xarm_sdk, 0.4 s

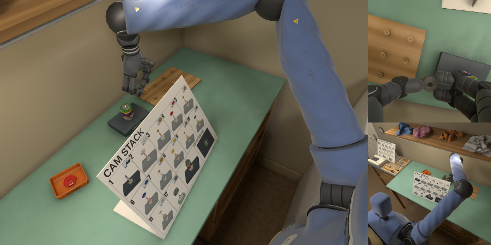R 873 -208 114, 0 0 -100, -26 97 0, 16, tips 0 -22 158, 15 17 160, -15 17 161. Base. Camera 245 228 738, 44 -49 -75, -77 -64 -3
arm.set_servo_cartesian([872.7, -208.2, 114.1, -179.8, -0.1, -165.2])
arm.set_gripper_position(90)
arm.move_thumb(0.0, -21.7, 157.8)
arm.move_index(15.2, 17.0, 160.3)
arm.move_middle(-15.2, 17.1, 160.5)
base.move(0.0, 0.0, 0.0)

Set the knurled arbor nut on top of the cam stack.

arm.set_servo_cartesian([868.4, -125.4, 116.9, -180.0, -0.2, -155.8])
arm.set_gripper_position(10)
arm.move_thumb(0.0, -16.7, 156.0)
arm.move_index(15.2, 12.0, 157.9)
arm.move_middle(-15.2, 11.2, 158.0)
